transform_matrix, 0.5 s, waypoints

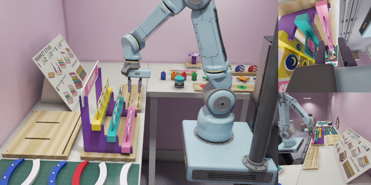R 413 -45 978, 3 27 -96, -100 -1 -3, 29. Base. Camera 308 1057 1498, 6 -90 -44, -100 -6 0
matrix: 0.020 -0.999 0.028 0.413 -0.963 -0.011 0.269 -0.045 -0.268 -0.033 -0.963 0.978; gripper: 0.029
base: 0.000 0.000 0.000

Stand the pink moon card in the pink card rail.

matrix: 0.020 -0.999 0.028 0.399 -0.963 -0.012 0.271 -0.057 -0.270 -0.033 -0.962 1.090; gripper: 0.050
